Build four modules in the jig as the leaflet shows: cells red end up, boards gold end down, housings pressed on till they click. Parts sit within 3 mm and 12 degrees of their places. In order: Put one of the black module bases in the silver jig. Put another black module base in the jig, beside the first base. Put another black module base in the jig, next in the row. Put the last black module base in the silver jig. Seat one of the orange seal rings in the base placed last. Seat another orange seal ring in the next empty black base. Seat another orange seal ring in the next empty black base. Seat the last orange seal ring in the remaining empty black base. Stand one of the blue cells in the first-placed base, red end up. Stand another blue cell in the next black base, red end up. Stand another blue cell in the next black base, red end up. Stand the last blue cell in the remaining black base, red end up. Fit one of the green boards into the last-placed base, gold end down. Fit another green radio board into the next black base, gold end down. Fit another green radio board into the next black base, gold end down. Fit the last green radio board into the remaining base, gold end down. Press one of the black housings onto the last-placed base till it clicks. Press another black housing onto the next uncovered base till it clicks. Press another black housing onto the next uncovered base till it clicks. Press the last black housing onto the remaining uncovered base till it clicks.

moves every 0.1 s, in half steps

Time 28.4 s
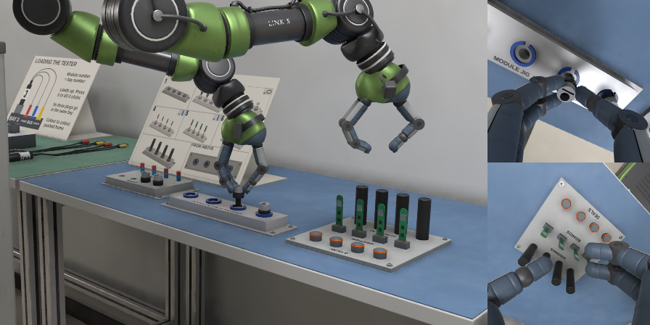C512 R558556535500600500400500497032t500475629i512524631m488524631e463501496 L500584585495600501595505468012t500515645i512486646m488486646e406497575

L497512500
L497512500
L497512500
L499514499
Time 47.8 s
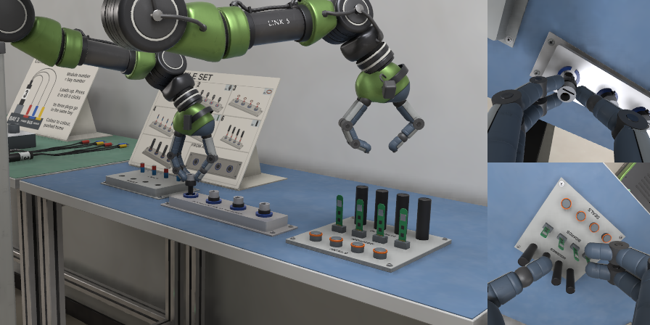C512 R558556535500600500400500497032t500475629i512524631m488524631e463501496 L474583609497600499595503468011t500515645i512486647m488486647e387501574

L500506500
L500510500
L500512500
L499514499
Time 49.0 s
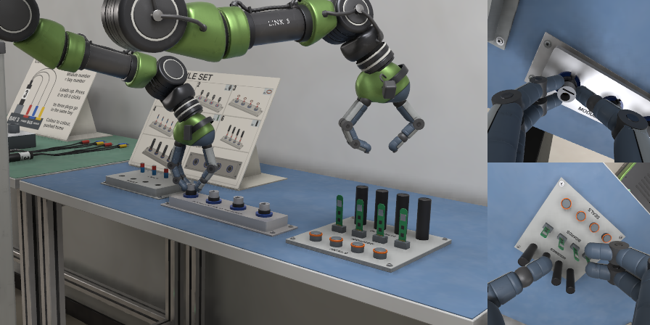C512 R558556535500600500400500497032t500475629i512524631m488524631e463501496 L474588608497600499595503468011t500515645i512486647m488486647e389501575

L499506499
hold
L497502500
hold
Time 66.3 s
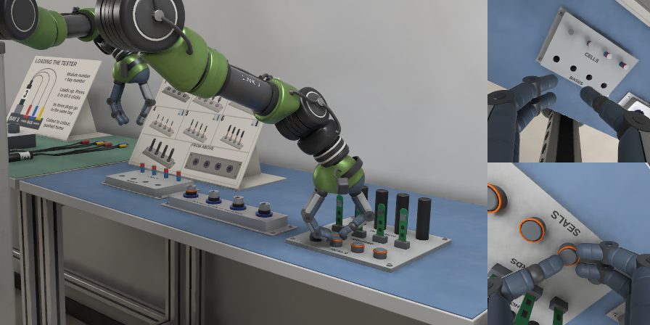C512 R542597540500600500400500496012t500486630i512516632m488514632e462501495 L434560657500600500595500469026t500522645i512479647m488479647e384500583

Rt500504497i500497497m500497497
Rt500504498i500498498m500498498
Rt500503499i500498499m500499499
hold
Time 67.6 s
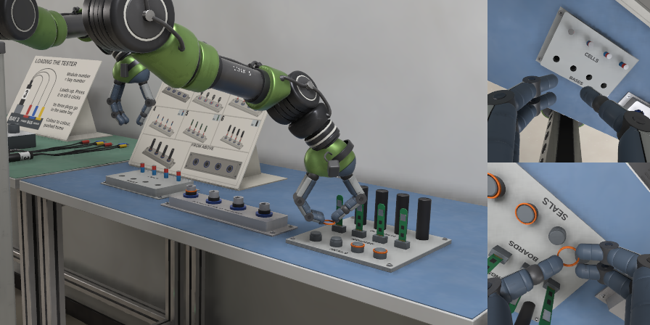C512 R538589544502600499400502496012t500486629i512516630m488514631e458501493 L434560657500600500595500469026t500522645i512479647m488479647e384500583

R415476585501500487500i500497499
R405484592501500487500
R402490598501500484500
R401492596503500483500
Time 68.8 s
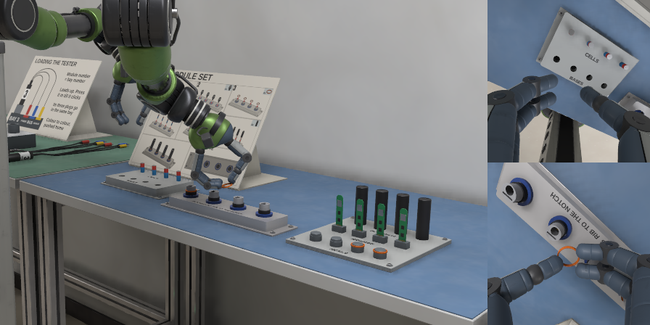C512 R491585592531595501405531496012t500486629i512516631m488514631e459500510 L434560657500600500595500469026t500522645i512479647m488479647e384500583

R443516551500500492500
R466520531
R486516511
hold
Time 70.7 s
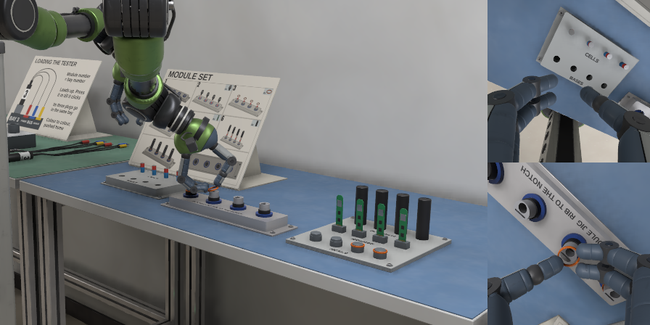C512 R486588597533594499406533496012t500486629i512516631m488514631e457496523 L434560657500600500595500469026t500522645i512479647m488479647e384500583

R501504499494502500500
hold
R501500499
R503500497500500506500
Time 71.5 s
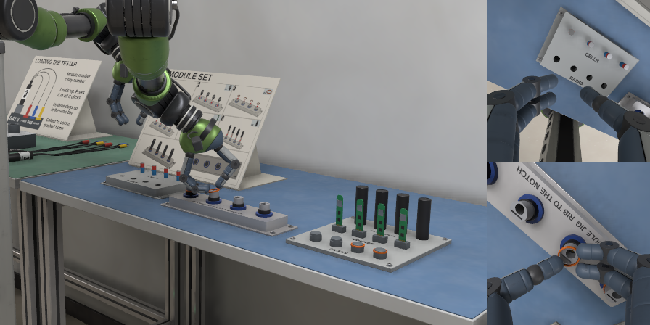C512 R486589597523597496403523496012t500486629i512516631m488514631e458496524 L434560657500600500595500469026t500522645i512479647m488479647e384500583

R503500497501500524500
R501502499500500523500
R501502499500500523500
R501502499500500517500
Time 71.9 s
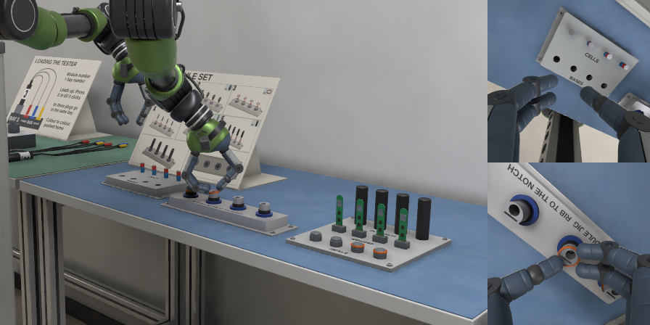C512 R486590597510599496401510496012t500486629i512516631m488514631e460497522 L434560657500600500595500469026t500522645i512479647m488479647e384500583

R501500499501500513500
hold
hold
R500500497499500501500
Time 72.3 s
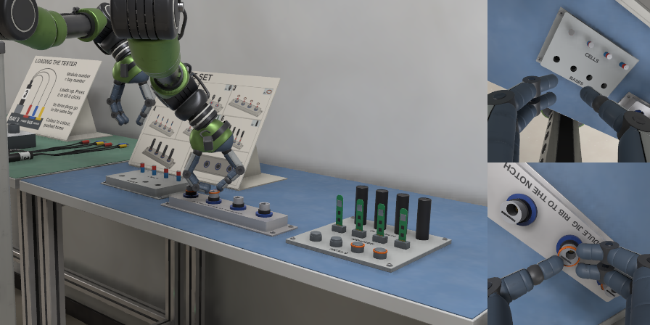C512 R486590597506600496400506496012t500486629i512516631m488514631e461497521 L434560657500600500595500469026t500522645i512479647m488479647e384500583

hold
hold
R500498497
Rt500502499i500498499m500499500
Rt500499500i500499500m500499500
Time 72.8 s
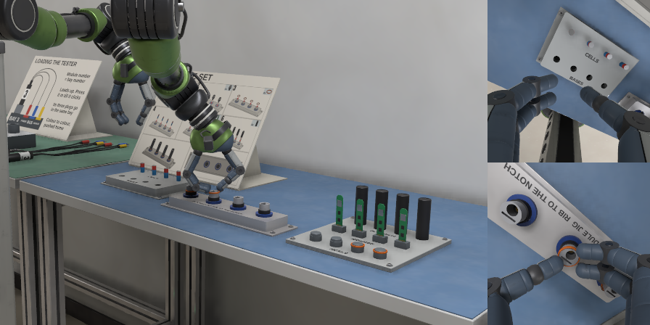C512 R486590597506600496400505496012t500486629i512516631m488514631e461497521 L434560657500600500595500469026t500522645i512479647m488479647e384500583

Rt500498500i500502500m500502500
Rt500497500i500503500m500503500
Rt500494500i500506500m500507500
Rt500494500i500504500
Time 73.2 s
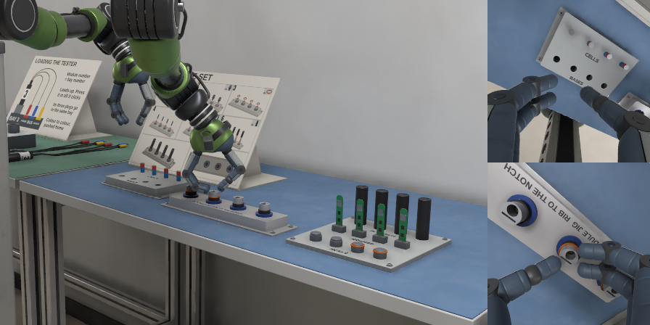C512 R486590597506600496400505496018t500483629i512519631m488517631e461497521 L434560657500600500595500469026t500522645i512479647m488479647e384500583

hold
hold
hold
hold
R500490497
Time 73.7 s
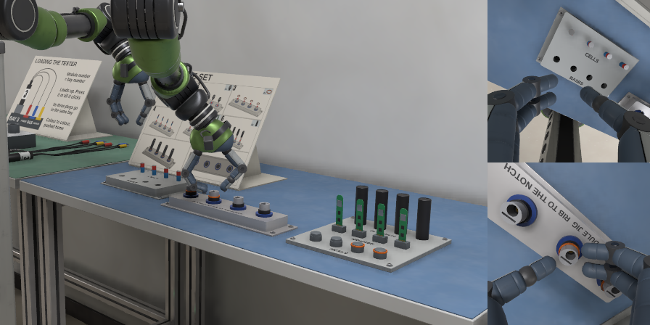C512 R486590597506600496400505496025t500478629i512521631m488521631e461497521 L434560657500600500595500469026t500522645i512479647m488479647e384500583

R501480496
R511470486
R524468473t500497501i500503500m500503500
R547474448501500501500
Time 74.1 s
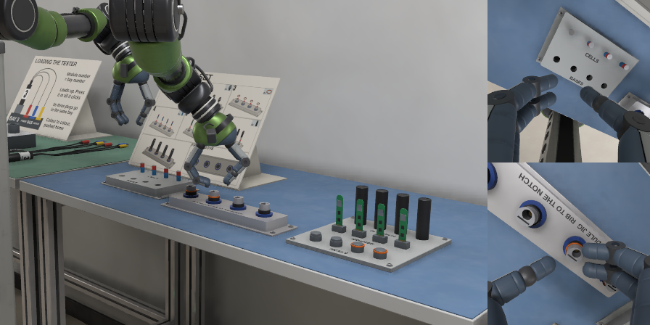C512 R488586595506600496400505496028t500477629i512522631m488522631e461498518 L434560657500600499595500469026t500522645i512479647m488479647e384500583

R567486428
R583496411t500498500
R593502404501500501500
R596504401
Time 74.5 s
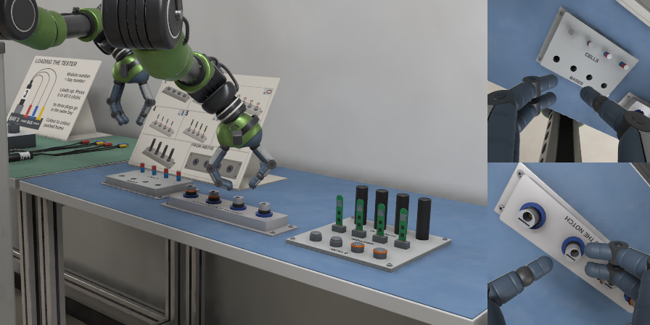C512 R502585581504600497400504496032t500475630i512524631m488524631e462500505 L434560657500600500595500469026t500522645i512479647m488479647e384500583

R596506401501500501500
R593506401503500500500
R593506401503500500500
R593504401503500500500
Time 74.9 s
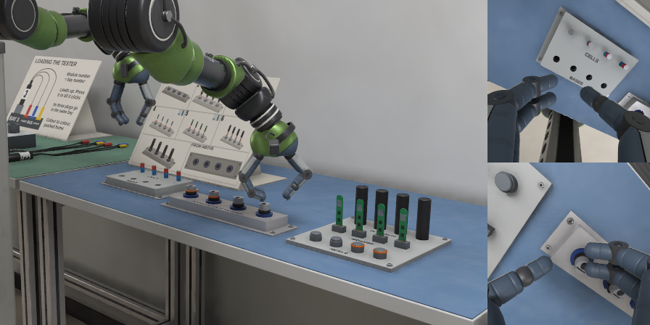C512 R518586565502600498400502496032t500475630i512524631m488524631e460501495 L434560657500600500595500469026t500522645i512479647m488479647e384500583

R596504401501500501500
R595506400501500501500
R596506401501500501500
R595506402
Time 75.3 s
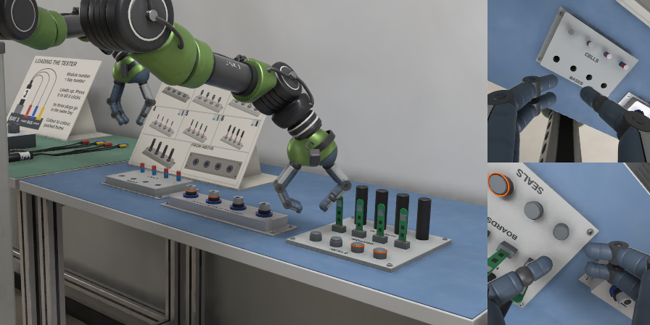C512 R534587549500600499400500496032t500475630i512524631m488524631e458501492 L434560657500600500595500469026t500522645i512479647m488479647e384500583

R593506404501500501500
R586508411
R575512422
R552518445
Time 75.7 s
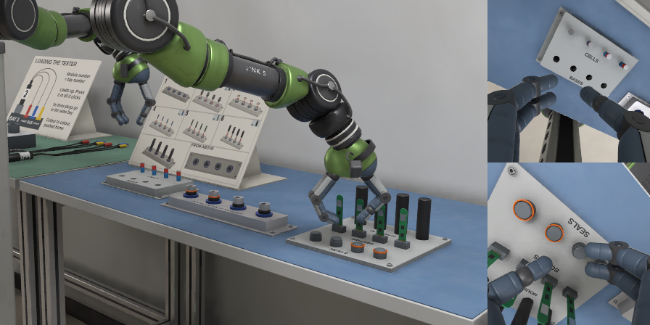C512 R548589535499600500400499496032t500475630i512524631m488524631e460501494 L434560657500600500595500469026t500522645i512479647m488479647e384500583

R531520466
R514516483
hold
hold
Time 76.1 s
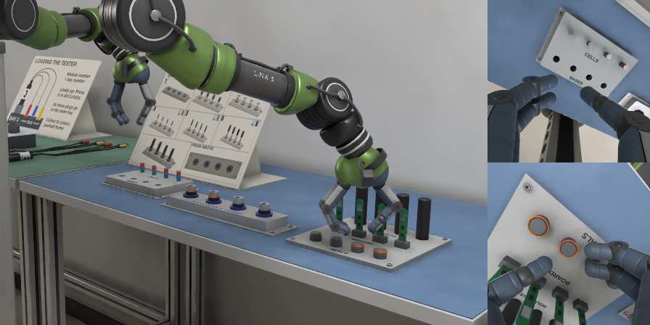C512 R551591532500600500400500496032t500475630i512524631m488524631e462501495 L434560657500600500595500469026t500522645i512479647m488479647e384500583

hold
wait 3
R497500500
hold
hold
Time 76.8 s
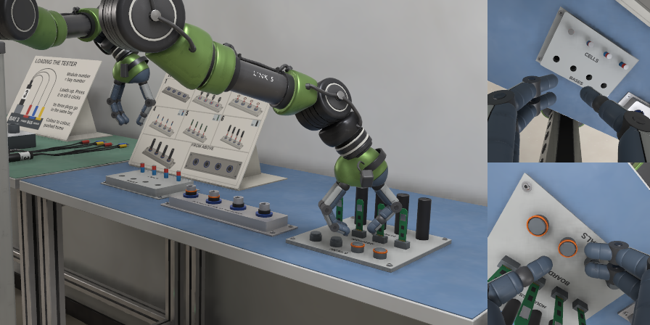C512 R550591532500600500400500496032t500475630i512524631m488524631e462501495 L434560657500600500595500469026t500522645i512479647m488479647e384500583

hold
R499508499
R499516499
R500524500
R500524500
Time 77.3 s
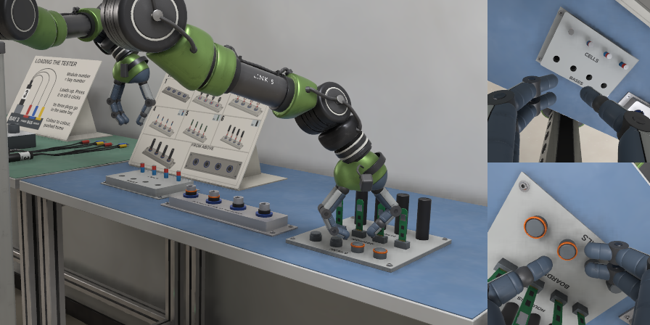C512 R550594532500600499400500496032t500475630i512524631m488524631e463501496 L434560657500600500595500469026t500522645i512479647m488479647e384500583

R500520500501500501500
R500512497
R500506497
hold
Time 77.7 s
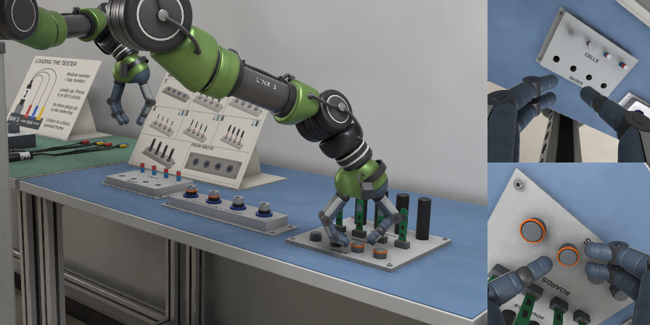C512 R551597532499600500400499496032t500475630i512524631m488524631e465501496 L434560657500600500595500469026t500522645i512479647m488479647e384500583

hold
Rt500505500i500495500m500495500
hold
Rt500505500i500495500m500494500
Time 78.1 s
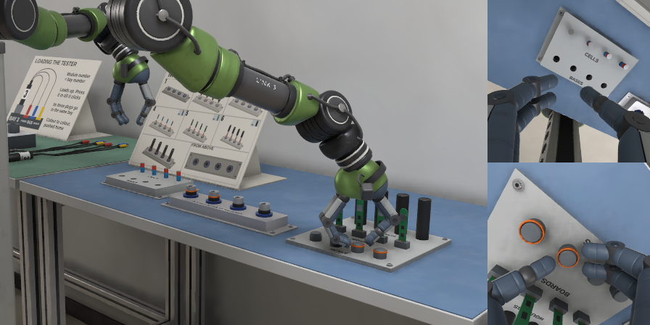C512 R551597532499600500400499496024t500479630i512520631m488520631e465501497 L434560657500600500595500469026t500522645i512479647m488479647e384500583

Rt500505500i500494500m500494500
Rt500505500i500494500m500494500
Rt500505500i500494500m500494500
Rt500505500i500494500m500494500
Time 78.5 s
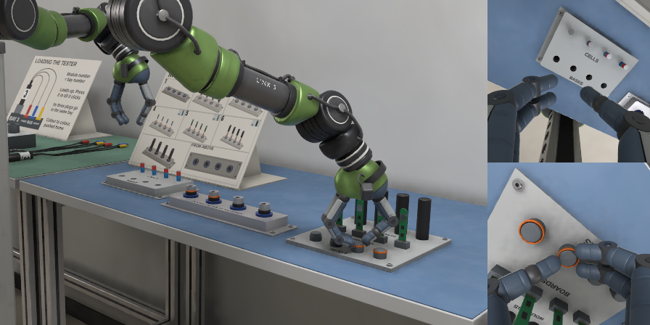C512 R551597532499600500400499496013t500484630i512514631m488514631e465501497 L434560657500600500595500469026t500522645i512479647m488479647e384500583

Rt500501500i500497500m500497500
Rt500502498i500498498m500498498
Rt500503497i500497497m500497497
Ri500498498m500498498
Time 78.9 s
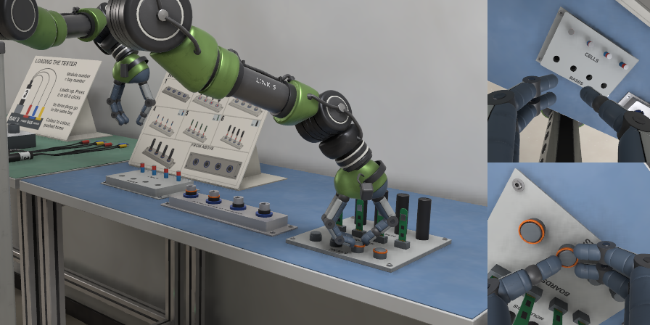C512 R551597532499600500400499496012t500484629i512513631m488513631e465501497 L434560657500600500595500469026t500522645i512479647m488479647e384500583

Rt500505498i500497499m500497499
hold
hold
R499488499
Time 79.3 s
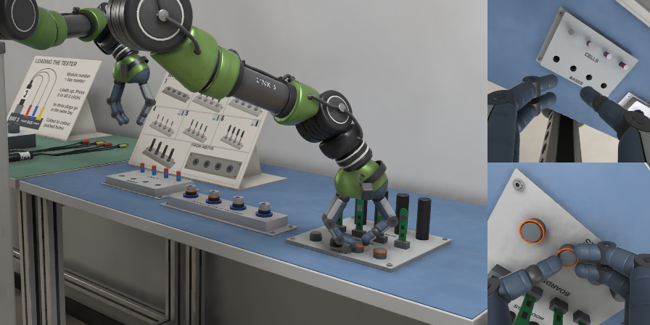C512 R551597532499600500400499496012t500484629i512514631m488513631e465501497 L434560657500600500595500469026t500522645i512479647m488479647e384500583

R496476501
R486462511500500497500
R470456527500500494500
R445460552500500492500
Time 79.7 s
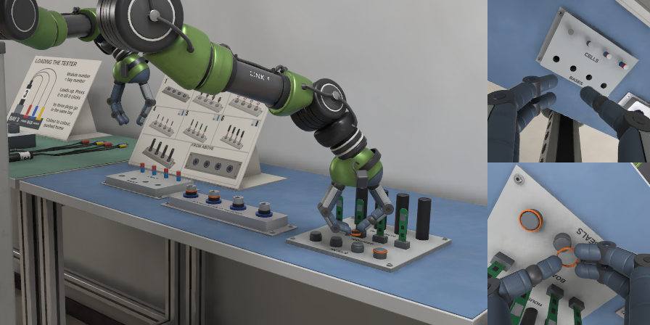C512 R548591535501600500400501496012t500485629i512514631m488513631e462501495 L434560657499600500595500469026t500522645i512479647m488479647e384500583

R422468575501500490500
R407478590501500487500
R401484599501500484500
R397488600501500482500
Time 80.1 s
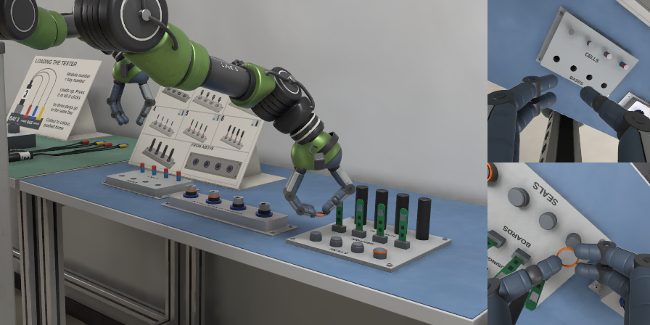C512 R533587549509600500401509496012t500485629i512514631m488513631e456501491 L434560657500600500595500469026t500522645i512479647m488479647e384500583

R398488602503500480500
R397490600504500479500
R397490600503500480500
R395490602503500480500
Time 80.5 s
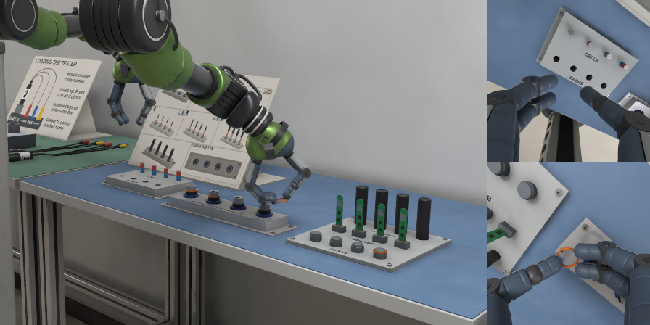C512 R517585566522598501402522496012t500485629i512514631m488513631e458501490 L434560657499600500595500469026t500522645i512479647m488479647e384500583

R397492600501500482500
R402498595501500484500
R414504583500500486500
R438514559501500490500
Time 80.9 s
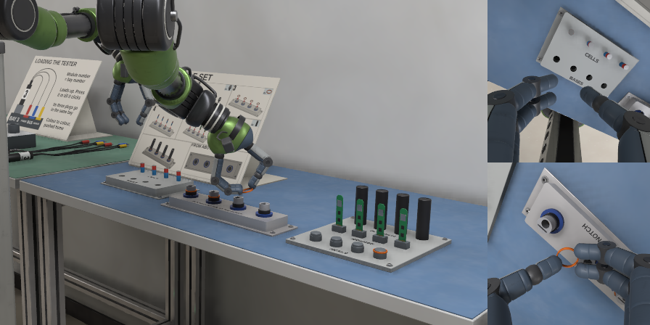C512 R501585582532595501405532496012t500485629i512514631m488513631e460501501 L434560657500600500595500469026t500522645i512479647m488479647e384500583

R462520535500500494500
R483516514500500497500
hold
hold
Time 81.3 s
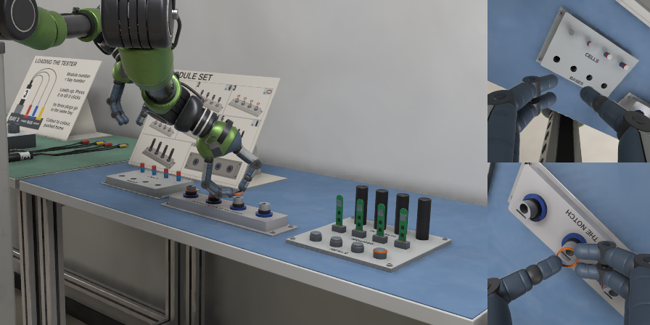C512 R498588585534594501406534496012t500485629i512514631m488513631e460500507 L434560657500600500595500469026t500522645i512479647m488479647e384500583

hold
R499500499
R500504500
R500508500497500500500
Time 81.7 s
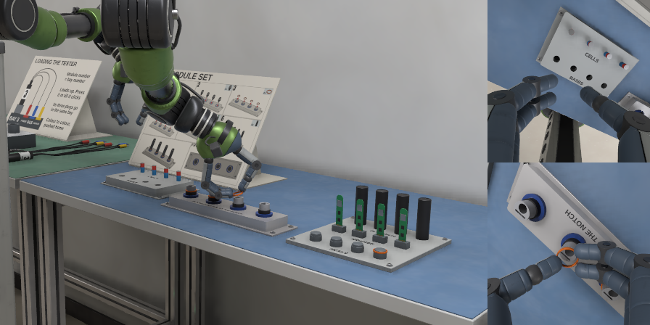C512 R498588585534594501406534496012t500485629i512514631m488513631e460500508 L434560657500600500595500469026t500522645i512479647m488479647e384500583

R501508499
R500506497
R501504496499502499500
hold
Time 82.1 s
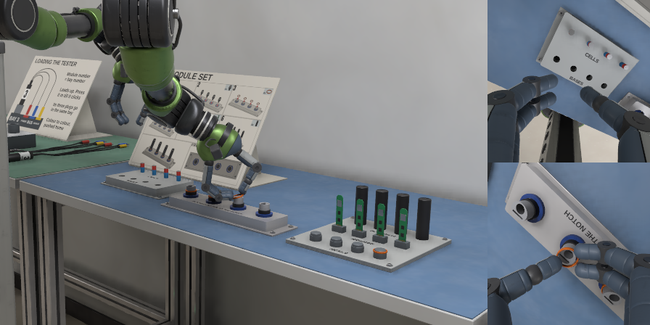C512 R498589585534594500406534496012t500485629i512514631m488513631e460500509 L434560657500600500595500469026t500522645i512479647m488479647e384500583

R503500497500500506500
R503500497500500511500
R504500499499500518500
R504500499499500521500
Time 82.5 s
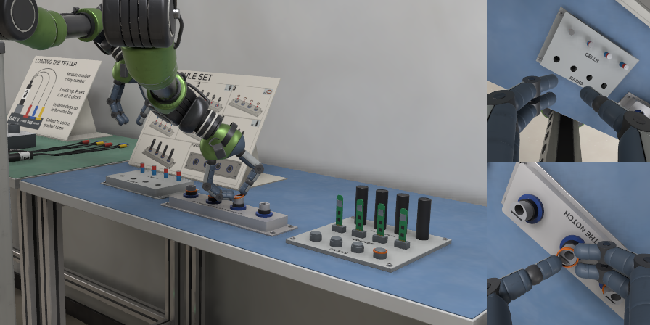C512 R499590585528596499404528496012t500485629i512514631m488513631e460500509 L434560657500600500595500469026t500522645i512479647m488479647e384500583

R503500497500500523500
R503500497500500523500
R501500499500500523500
R501500499500500523500
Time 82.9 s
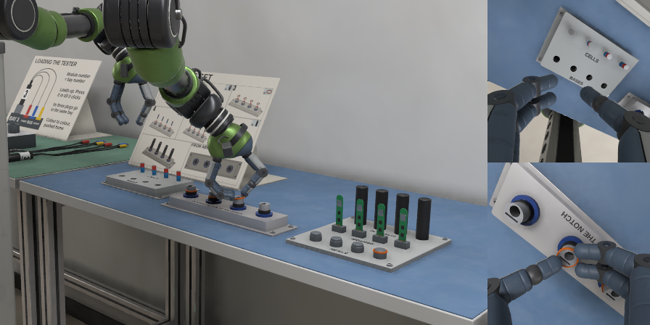C512 R499590585515599499401515496012t500485629i512514631m488513631e461500508 L434560657500600500595500469026t500522645i512479647m488479647e384500583

R500502500500500517500
R501502499501500513500
hold
hold
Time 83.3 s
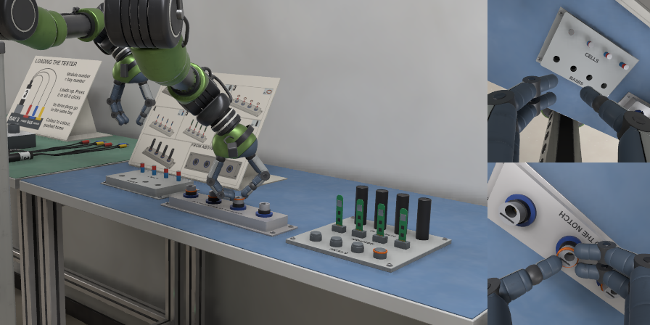C512 R499590585508600499400508496012t500485629i512514631m488513631e462500508 L434560657500600500595500469026t500522645i512479647m488479647e384500583

hold
R499500499499500501500
hold
hold
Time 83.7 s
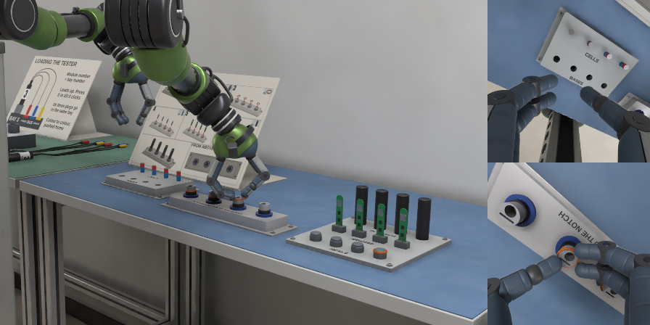C512 R499590585507600499400507496012t500485629i512514631m488513631e462500508 L434560657500600500595500469026t500522645i512479647m488479647e384500583

hold
Rt500502499i500498499m500498499
Rt500500501i500499500m500499500
Rt500498500i500502500m500502500
Rt500497500i500503500m500503500
Rt500495500i500505500m500505500
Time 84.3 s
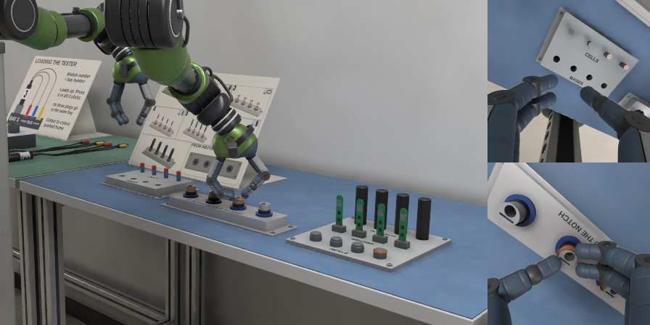C512 R499590585507600498400507496014t500483629i512515631m488514631e462500508 L434560657500600500595500469026t500522645i512479647m488479647e384500583

Rt500494500i500507500m500507500
Rt500496500
Ri500503499m500504499
hold
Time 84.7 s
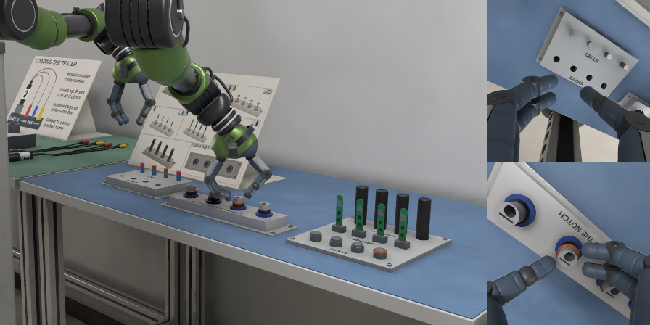C512 R499590585507600498400507496026t500478630i512521631m488521631e462500508 L434560657500600500595500469026t500522645i512479647m488479647e384500583

hold
R500498497
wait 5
R500498497
hold
hold
hold
R500490497
R501480496
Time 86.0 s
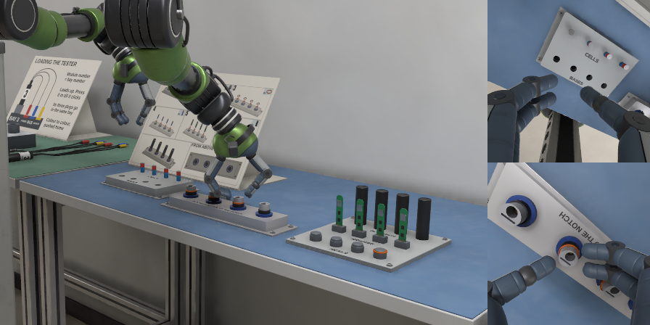C512 R499590585507600499400507496026t500478630i512521630m488521631e462500508 L434560657500600500595500469026t500522645i512479647m488479647e384500583

R513470484
R527470470t500497500i500503500m500503500
R551478443
R572490422501500501500m500502500
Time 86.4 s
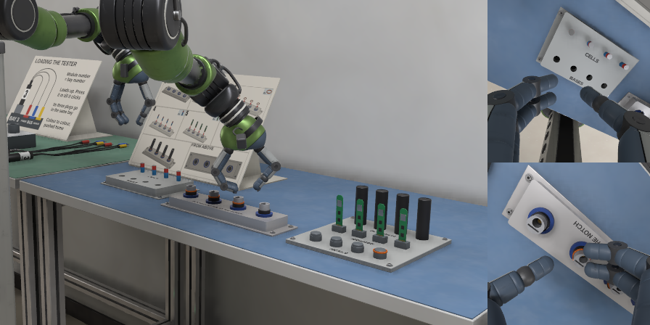C512 R504585580507600499400507496031t500476630i512523631m488524631e462501503 L434560657500600500595500469026t500522645i512479647m488479647e384500583

R589498405
R598504400501500501500
R599506398500500503500
R600506397500500503500
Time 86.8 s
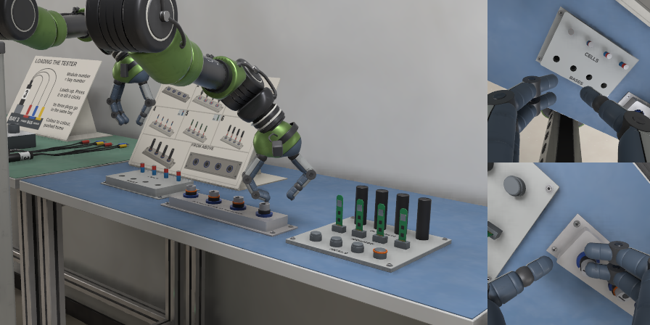C512 R520586564504600499400504496032t500475630i512524631m488524631e459501494 L434560657500600500595500469026t500522645i512479647m488479647e384500583

R600506397500500503500
R600506397501500501500
R600506397501500501500
R599506395501500501500
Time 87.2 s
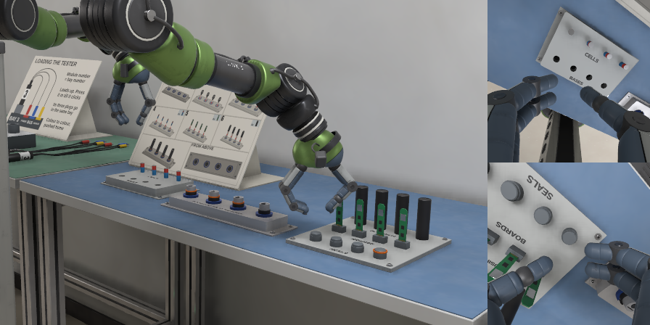C512 R537587547502600500400502496032t500475630i512524631m488524631e458501492 L434560657500600500595500469026t500522645i512479647m488479647e384500583

R600506397
R599506398499500501500
R592508405499500501500
R582510415
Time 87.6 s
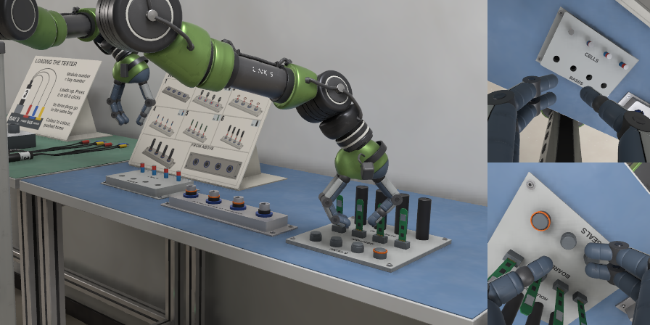C512 R552589531500600500400500496032t500475630i512524631m488524631e461501495 L434560657500600500595500469026t500522645i512479647m488479647e384500583

R559514438500500500500
R537518460
R517514480
hold
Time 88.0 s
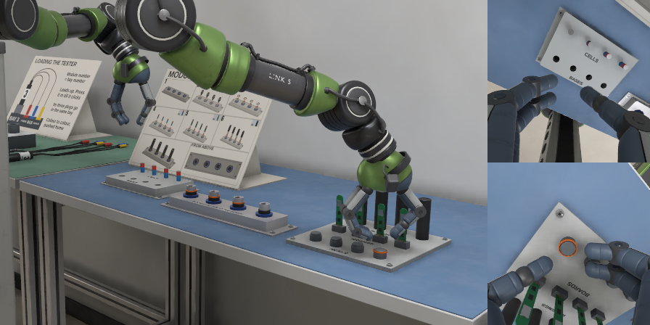C512 R559591524500600500400500496032t500475630i512524631m488524631e467501496 L434560657500600500595500469026t500522645i512479647m488479647e384500583

R500500497
hold
hold
hold
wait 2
